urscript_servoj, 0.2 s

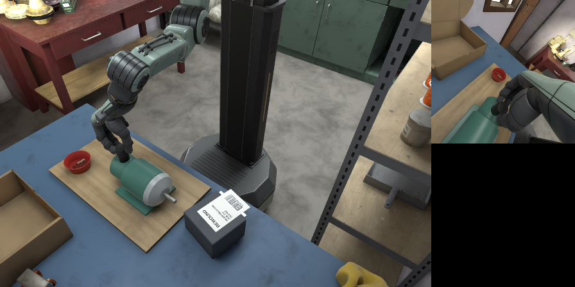R joints -22 36 67 -26 -108 97, 678 164 152, -2 20 -98, 14 -97 -20, 23, tips 13 34 148, 32 74 149, 8 77 150, -13 52 68. Torso joints 789. Base. Camera 976 765 771, -54 -47 -70, -66 75 0
servoj([-0.3913, 0.6341, 1.1728, -0.4507, -1.8818, 1.6941])
rq_move(204)
set_thumb([0.013, 0.034, 0.148])
set_index([0.032, 0.074, 0.149])
set_middle([0.008, 0.077, 0.150])
set_ring([-0.013, 0.052, 0.068])
set_torso([0.789])
set_base([0.000, 0.000, 0.0000])

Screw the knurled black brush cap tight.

servoj([-0.3872, 0.6843, 1.0865, -0.4177, -1.9424, 1.9009])
rq_move(238)
set_thumb([0.021, 0.050, 0.144])
set_index([0.030, 0.069, 0.148])
set_middle([0.007, 0.066, 0.145])
set_base([0.000, 0.000, 0.0001])
